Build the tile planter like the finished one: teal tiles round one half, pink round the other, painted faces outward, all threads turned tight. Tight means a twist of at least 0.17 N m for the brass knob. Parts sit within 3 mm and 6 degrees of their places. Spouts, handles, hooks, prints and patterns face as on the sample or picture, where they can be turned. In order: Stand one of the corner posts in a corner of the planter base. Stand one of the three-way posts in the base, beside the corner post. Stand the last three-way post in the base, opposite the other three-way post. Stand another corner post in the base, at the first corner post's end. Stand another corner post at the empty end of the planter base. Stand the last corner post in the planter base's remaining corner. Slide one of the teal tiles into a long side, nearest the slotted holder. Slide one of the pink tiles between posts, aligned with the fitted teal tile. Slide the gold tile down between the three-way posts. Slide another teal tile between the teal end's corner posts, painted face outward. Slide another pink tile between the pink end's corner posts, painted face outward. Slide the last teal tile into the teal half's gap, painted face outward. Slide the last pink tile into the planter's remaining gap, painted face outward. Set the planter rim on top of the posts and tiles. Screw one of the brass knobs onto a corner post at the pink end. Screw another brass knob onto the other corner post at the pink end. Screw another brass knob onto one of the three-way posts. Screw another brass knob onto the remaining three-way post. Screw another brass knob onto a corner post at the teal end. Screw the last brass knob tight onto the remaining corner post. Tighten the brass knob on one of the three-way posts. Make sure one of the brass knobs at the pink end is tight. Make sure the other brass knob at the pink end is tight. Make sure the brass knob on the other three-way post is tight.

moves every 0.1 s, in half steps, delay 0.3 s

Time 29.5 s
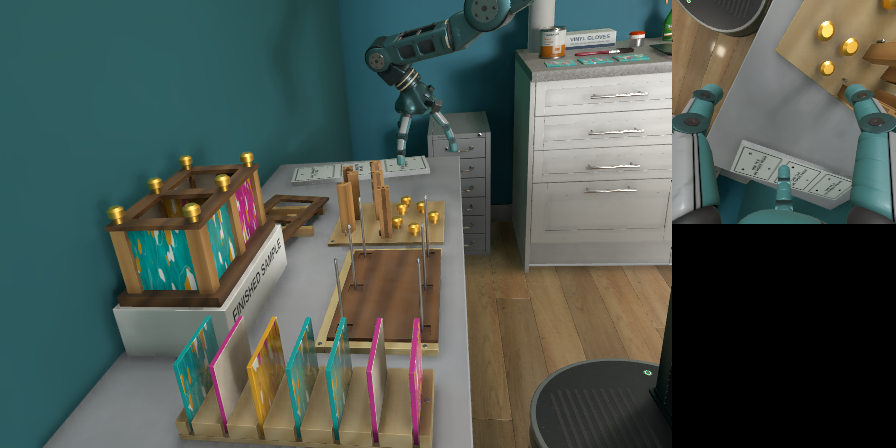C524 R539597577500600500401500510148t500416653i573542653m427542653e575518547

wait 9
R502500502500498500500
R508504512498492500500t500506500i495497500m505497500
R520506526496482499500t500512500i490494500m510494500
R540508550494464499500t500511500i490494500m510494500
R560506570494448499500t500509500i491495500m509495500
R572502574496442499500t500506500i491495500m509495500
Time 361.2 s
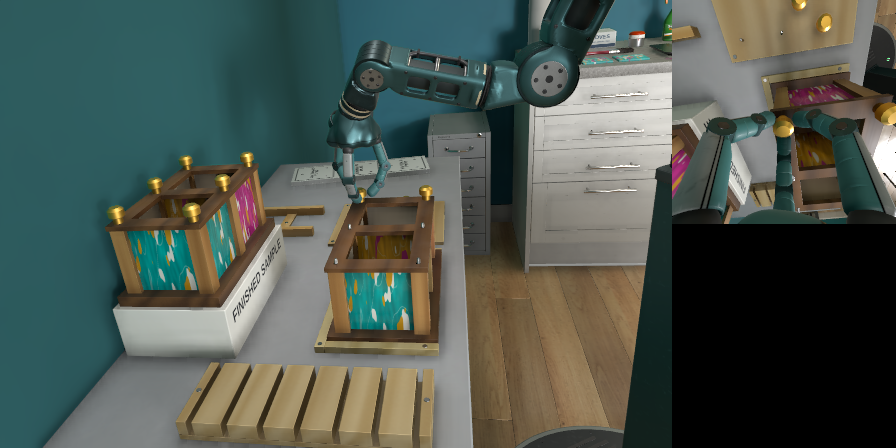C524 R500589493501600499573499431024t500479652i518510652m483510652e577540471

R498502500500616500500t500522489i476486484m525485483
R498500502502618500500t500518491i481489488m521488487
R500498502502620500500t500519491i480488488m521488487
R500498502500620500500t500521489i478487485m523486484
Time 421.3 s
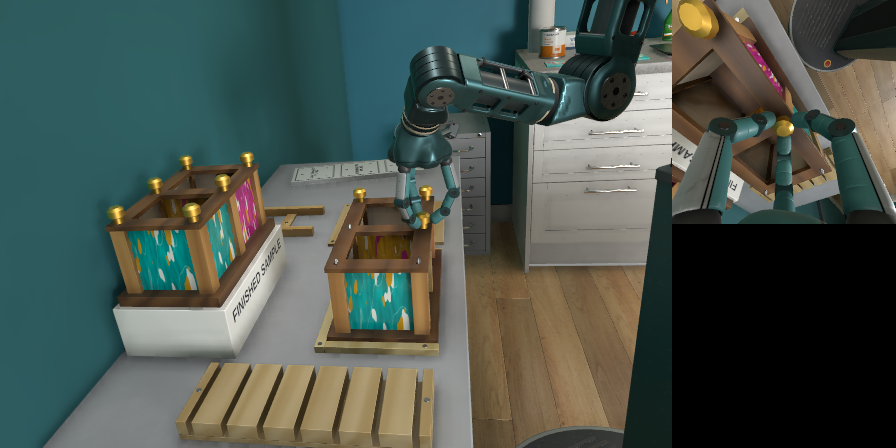C524 R525588457500600500527500404023t500480652i517510651m483510652e591544459

R498484599501494492500t500495501i506503502
R500504612501494492500t500495501
R500512614503494494500i503502501
R500520612503496496500m498501500
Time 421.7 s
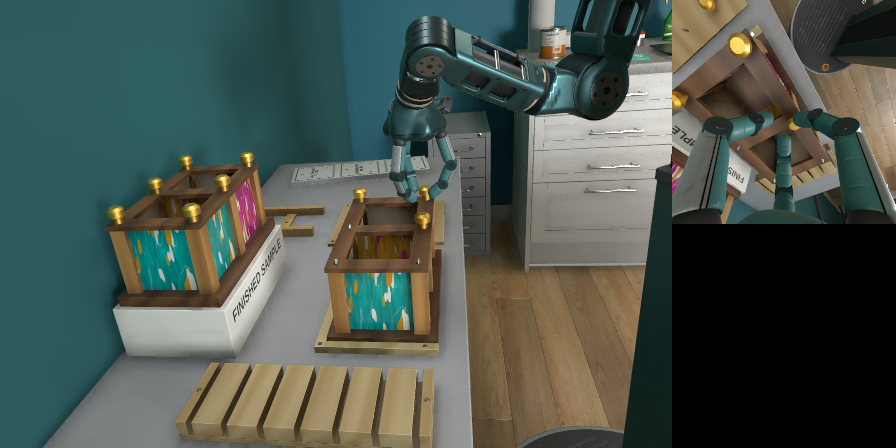C524 R524579466502600499529499404029t500476652i519511651m480511651e589544461

R498526609503496496500
R499534608502496498500
R499540606502496502500
R500546604501496504500
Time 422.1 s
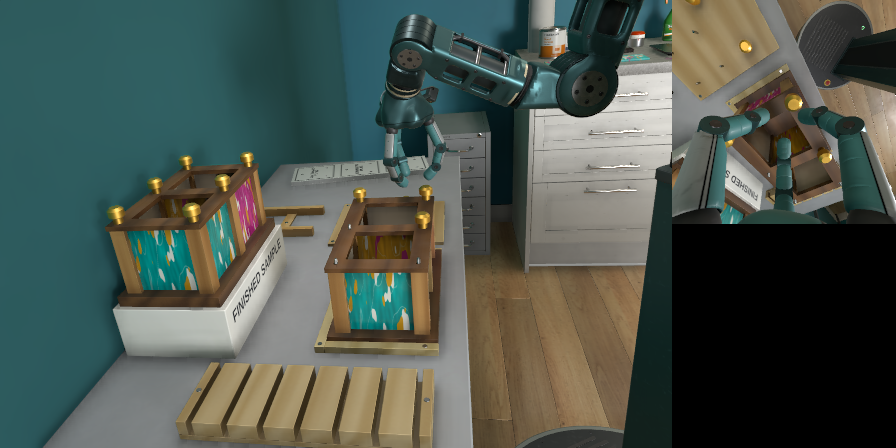C524 R524581489507600500533498405040t500471652i524514652m476514652e589544467

R500548604501496504500
R500550602501496504500
R498552599501496504500
R499554597501496506500
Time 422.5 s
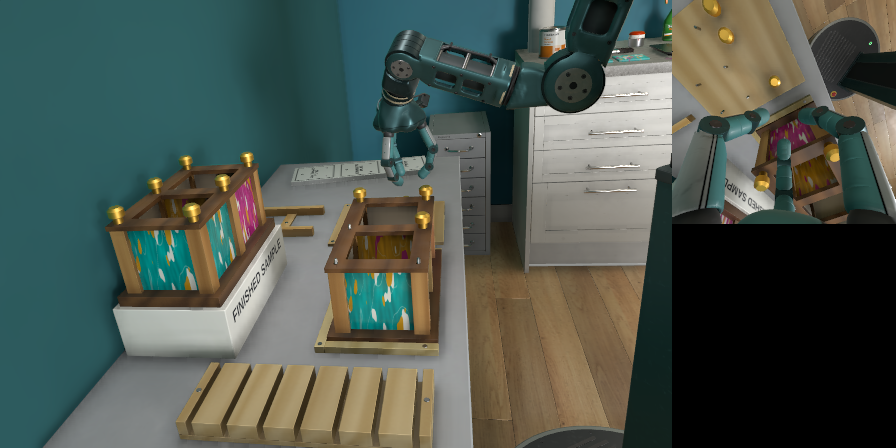C524 R524589511507600500535498406041t500471652i525514652m475515652e588543473

R499558595501496508500
R499560581501494508500
R500558565499494508500
R499546536
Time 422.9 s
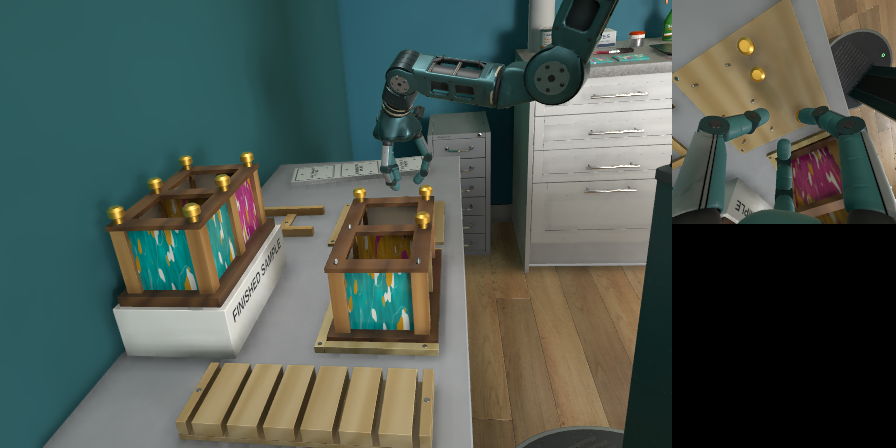C524 R524600532505600500538498407041t500471652i525514652m475515652e584541481

R499530514
R498516500
hold
hold
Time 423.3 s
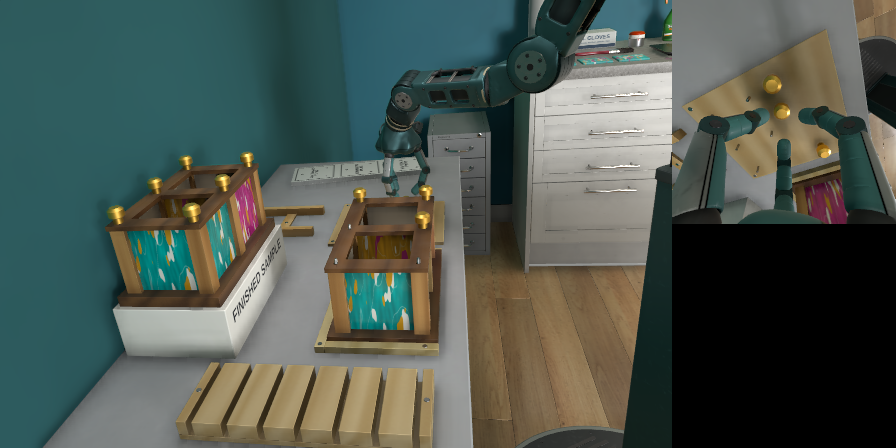C524 R524611546501600499541499409041t500471652i525514652m475515652e581538489

hold
hold
R498506500
R498514500502498500500t500503500i498499500m502499500
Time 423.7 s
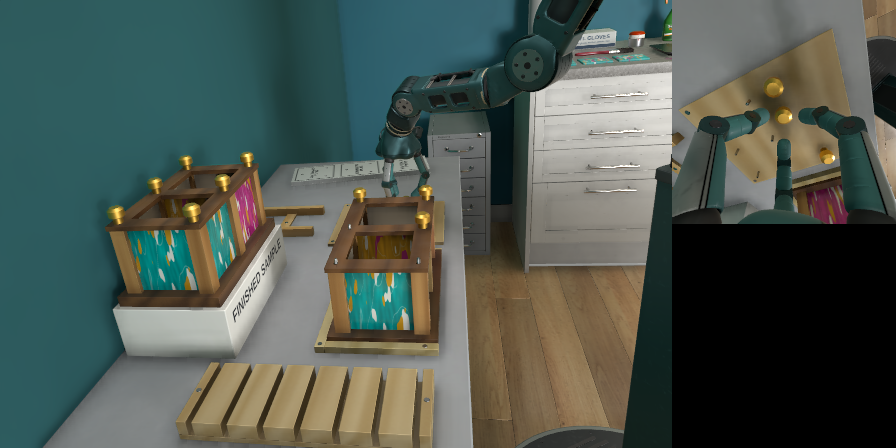C524 R524613546500600499541499409041t500471652i525514652m475515652e580538490

R496526499t500505500i496498500m504498500
R498532498t500505500
R500528500t500505500i496498500m504498500
R500520500t500505500i496498500m504498500
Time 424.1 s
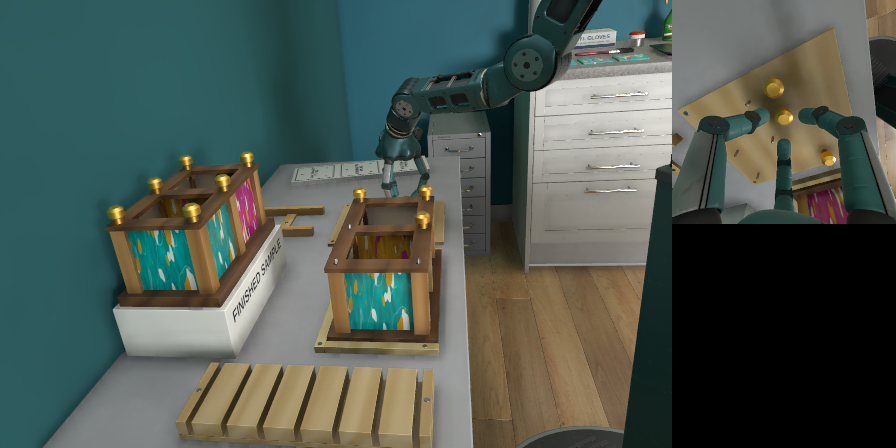C524 R524615546500600500541500409041t500472652i525514652m475515652e580538490

R500510500t500505500i496498500m504498500
Rt500505500i496498500m504498500
Rt500505500i496498500m504498500
Rt500499500i500500499m504498500
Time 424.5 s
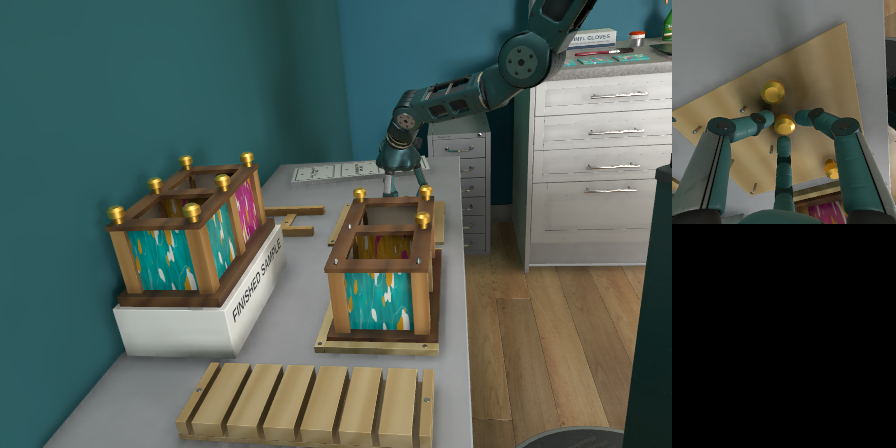C524 R524620546500600500541500409029t500478652i520512652m479512652e578536491

Ri500500499m504498500
Rt500504498i496497498m502499499
Rt500509497i491495497m506497497
Ri490494496m507496496
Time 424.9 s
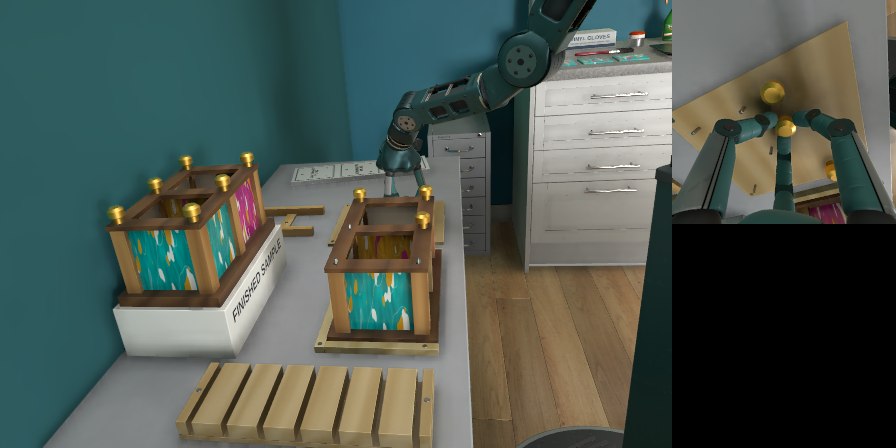C524 R524620546500600500541500409022t500482653i518510653m483510653e578536491

R500494500
R500486500
R496468491500496500500
R491448472500490498500
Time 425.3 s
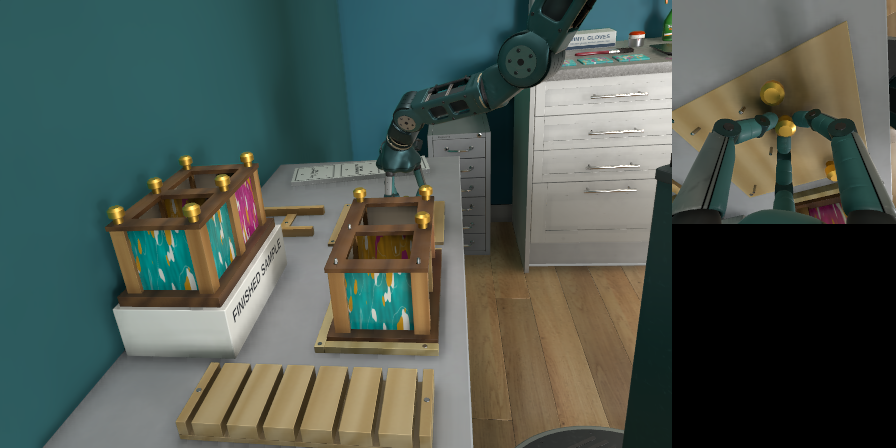C524 R524621546500600500541500409020t500483652i518510652m484509652e578536491

R482430440501482494500
R474422408501472494500t500508497i489494495m508495496
R467420388501466494500t500509496i487494494m510495495
R465422378499464496500i487493494
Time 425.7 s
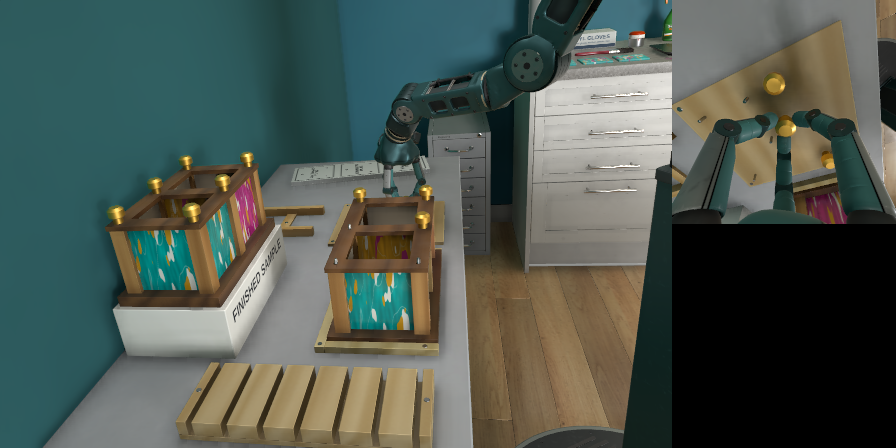C524 R523614544500600501544500410020t500483653i518510652m485509652e580538488

R464424376496464497500t500509496i487494494
R462428375496462497500i487494494
R462432375496460499500i487494494m510495495
R458438372496460501500i487494494m510495495
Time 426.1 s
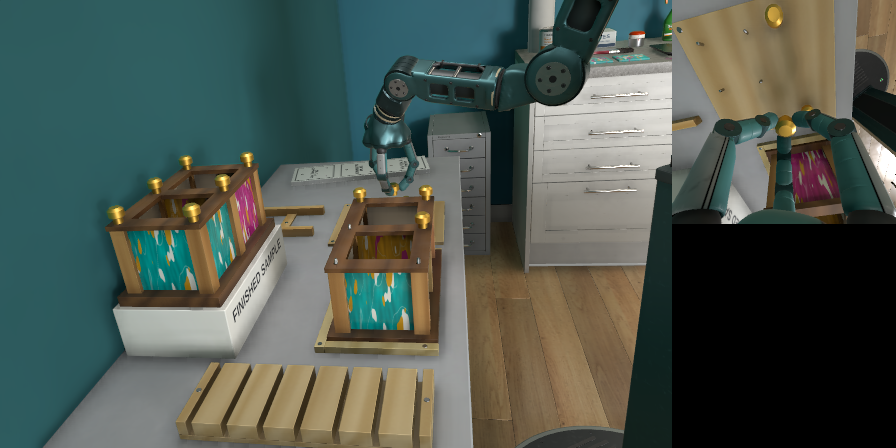C524 R517598522504600502563500422020t500483653i517510652m485509652e585542478

R453448369496458501500i487494494m510495495
R445460368495456503500i487494494m510495495
R443474376495458503500i487494494m510495495
R449490391495460503500i486494494m510495495
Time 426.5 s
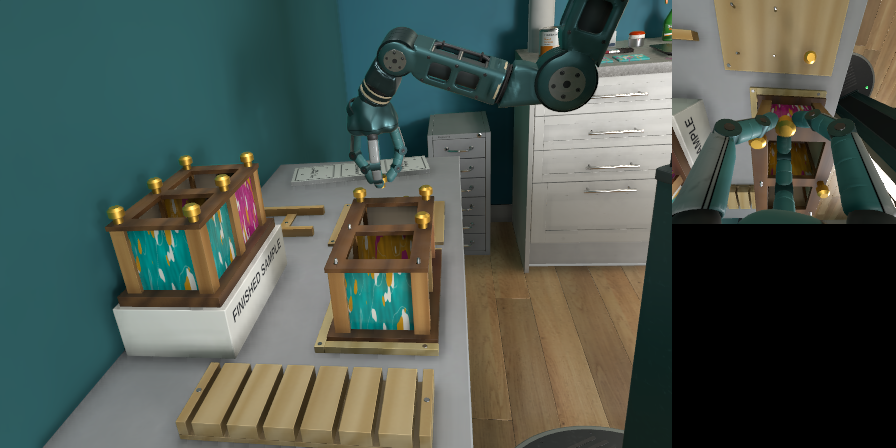C524 R509584497503600502582498442020t500483653i517510652m485509652e584543471

R460506418497468504500i486494494m510495495
R472518444498476502500i486495494m510496495
R484522467498484502500i486495494m510496496
R494520487i487495494m509496496
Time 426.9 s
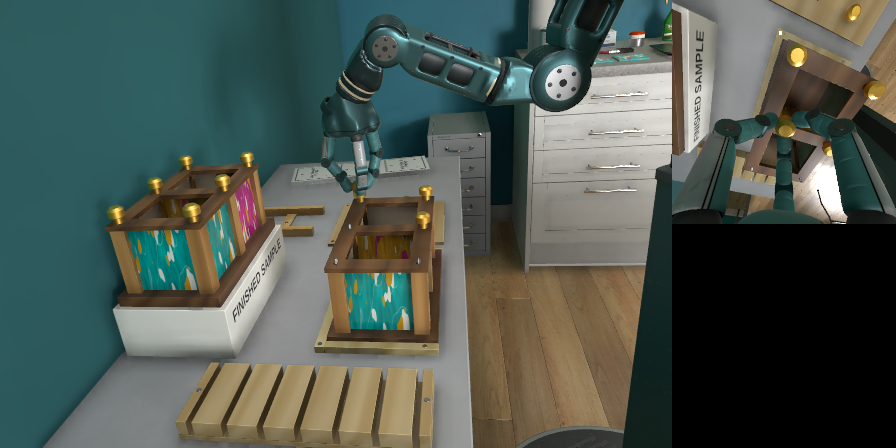C524 R498578471501600501595499469020t500483653i517510652m485509652e577540465

R500516498t500508497i488496495m507497497
Rt500507497i489497496m506498497
Ri489497496m507498497
Ri489497496m507497497
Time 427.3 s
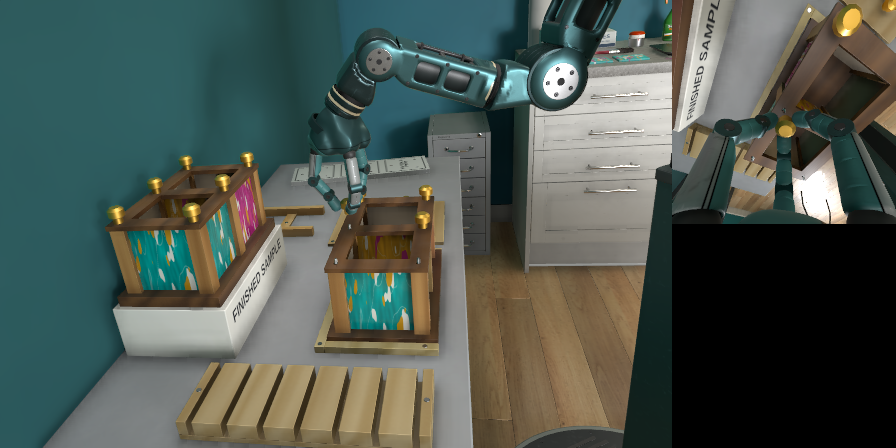C524 R494582463500600500598500482020t500483653i517510652m485509652e576540463

Ri489497495m507497497
Ri489497495m507497497
Ri489497495m507497497
Ri489497495m507497497
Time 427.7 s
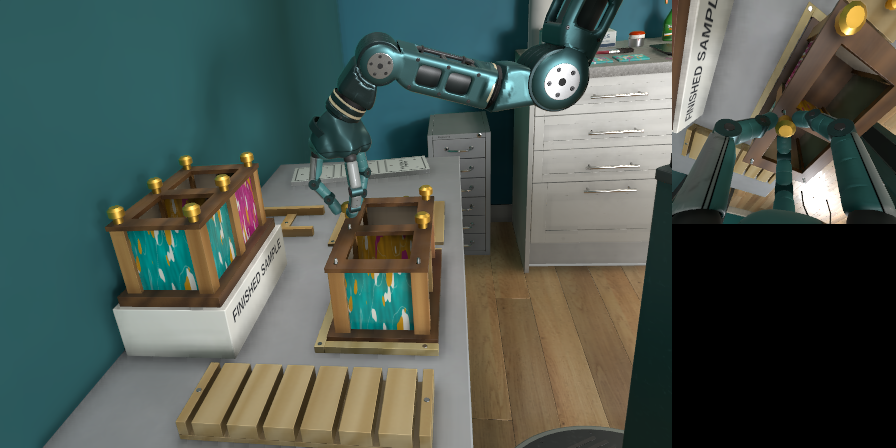C524 R494583463500600500598500481020t500483653i517510653m484509652e576540463

Ri489497495m507497497
R500502500i489497496m507497497
R500504500i489497496m507497497
R498508500i489497496m507497497
R498508500i488497495m507498497
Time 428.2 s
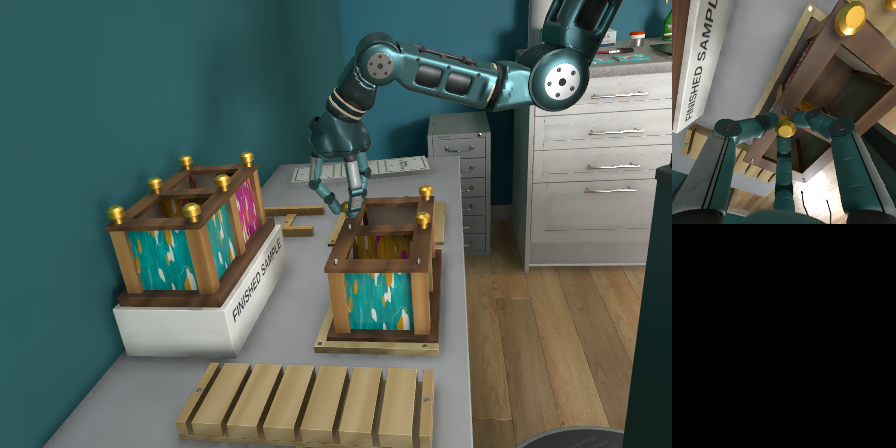C524 R494583463500600500598500481020t500483653i517510652m484509652e576540463

R498508500i488497495m507498497
R500508500t500506497i488497495m507498497
R500510500i488497495m507498497
R500510500i489497495m507498497
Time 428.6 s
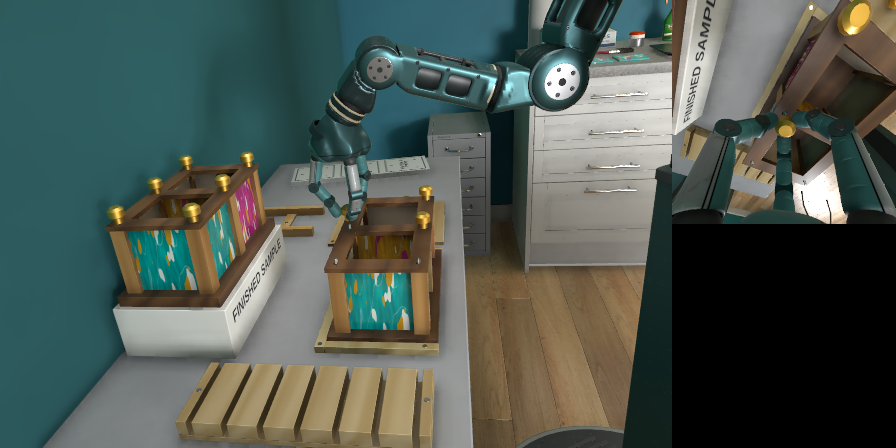C524 R494585463500600500598500481020t500483653i517510652m484509652e576540463

R500510500i489497495m507498497
R500510500i489497495m507498497
R500508500i489497496m507498497
Ri489497496m507498497
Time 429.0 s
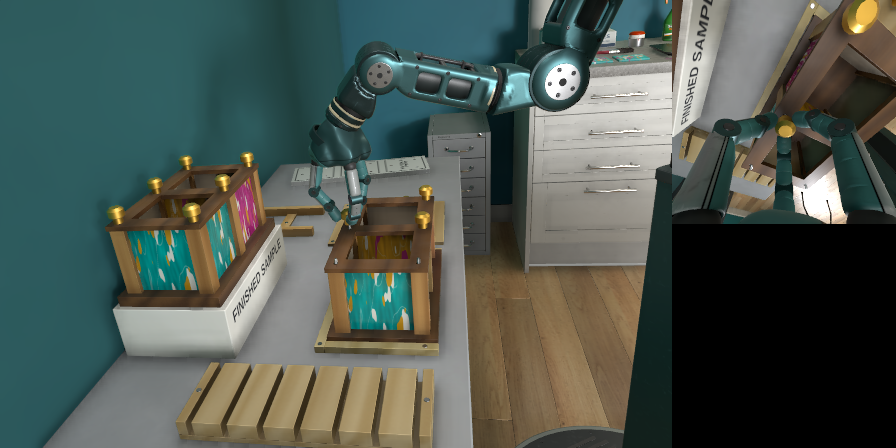C524 R494587463500600500598500481020t500483652i517510652m484509652e576540463

Ri489497495m507498497
Rt500507497i488497495m508497497
Ri488497495m508497497
R500500500500524500500t499512495i482494492m513495494
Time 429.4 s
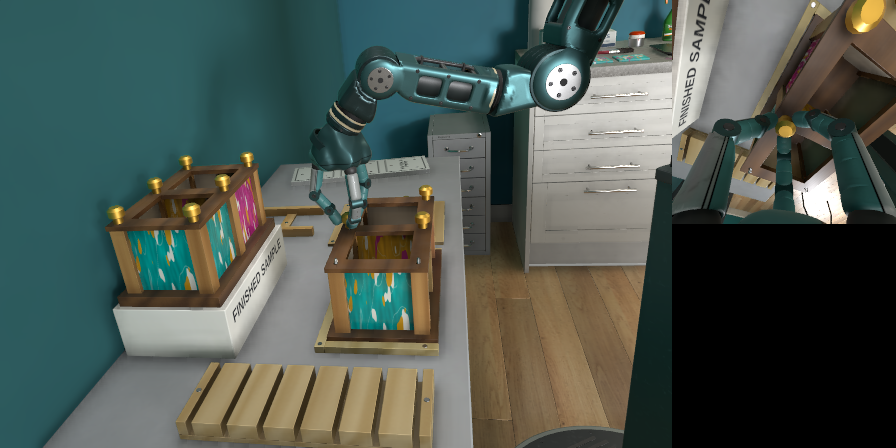C524 R494588463500600500598500481020t500483652i517510652m484509652e576540463

R500500500500568500500t499518491i474490486m520491489
R500500498500602498500t499520489i473489484m522490487
R500500498500616500500t499518490i474490485m520491488
R500498498500618500500t499521489i472489483m522490486
R501498496500616500500t499522487i469487480m525488484
